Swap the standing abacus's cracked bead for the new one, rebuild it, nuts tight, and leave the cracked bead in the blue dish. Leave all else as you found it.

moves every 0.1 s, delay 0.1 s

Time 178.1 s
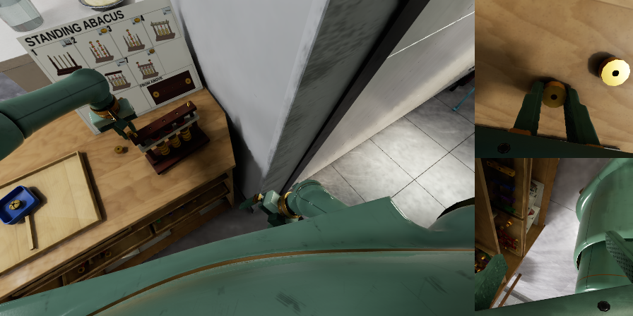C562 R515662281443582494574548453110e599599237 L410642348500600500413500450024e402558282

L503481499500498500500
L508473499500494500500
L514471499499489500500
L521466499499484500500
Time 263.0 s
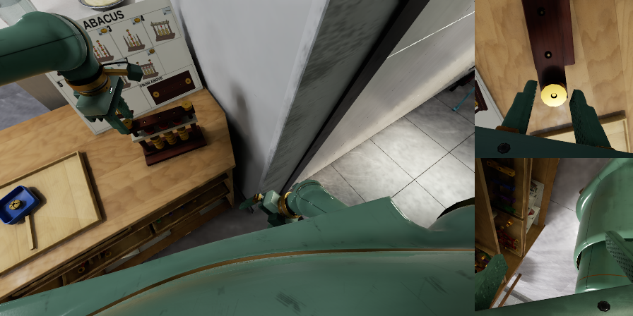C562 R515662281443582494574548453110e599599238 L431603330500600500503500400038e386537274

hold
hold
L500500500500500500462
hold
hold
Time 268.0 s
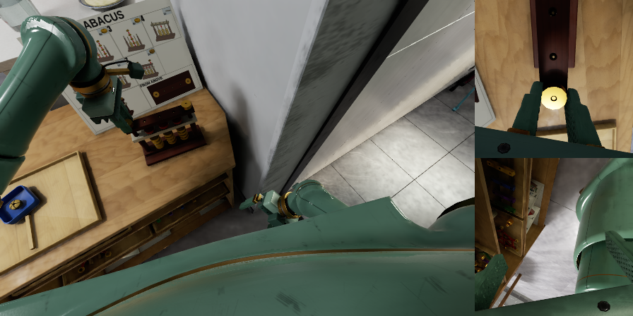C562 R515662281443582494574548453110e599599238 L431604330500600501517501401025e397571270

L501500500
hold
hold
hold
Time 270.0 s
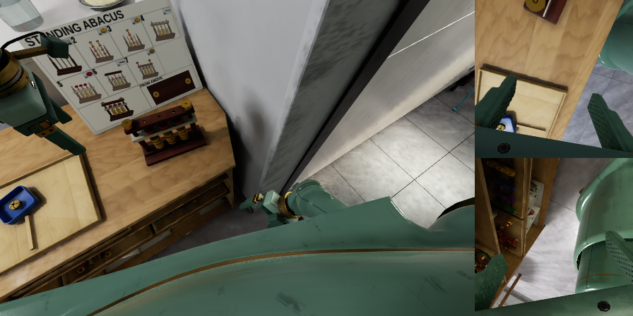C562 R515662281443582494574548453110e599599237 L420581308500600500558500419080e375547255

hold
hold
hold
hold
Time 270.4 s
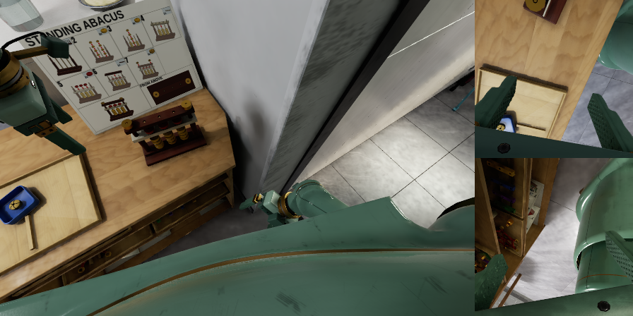C562 R515662281443582494574548453110e599599237 L420581308500600500558500419080e375547255

hold
hold
hold
hold
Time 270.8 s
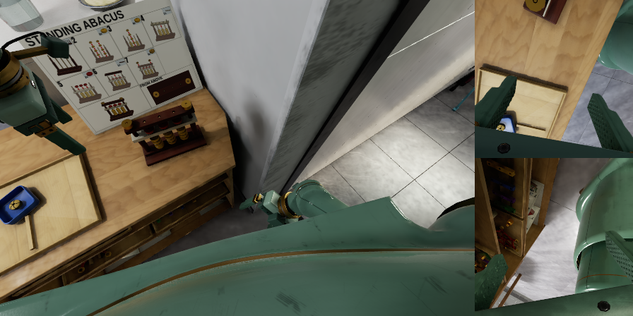C562 R515662281443582494574548453110e599599238 L420581308500600500558500419080e375547255

done
